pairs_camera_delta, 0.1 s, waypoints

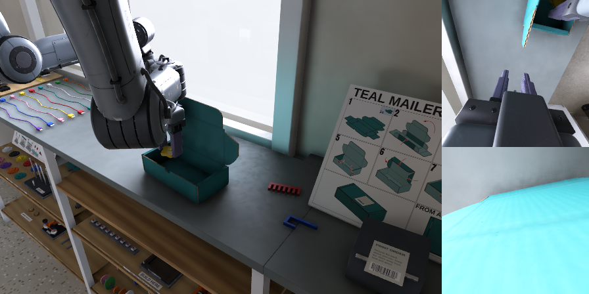R -138 2 944, 2 86 51, 73 33 -59, 50. L -215 -128 1040, 2 85 52, -67 40 -63, 30. Base. Camera 565, -2 -86 -52

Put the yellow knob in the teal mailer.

R: position x=+2 y=+27 z=+17 rotation rx=+0.3 ry=-0.7 rz=-0.1 grip=-7 | L: position x=+0 y=+0 z=+0
